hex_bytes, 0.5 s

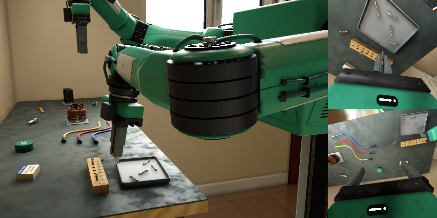R -237 9 945, 0 100 0, 30 0 -95, 110. L -112 240 714, -16 99 0, 61 10 -79, 5. Camera 1117, 0 20 98, 100 1 0

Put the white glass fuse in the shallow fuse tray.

8008018008008008000009398DC80181BC6770BFFF
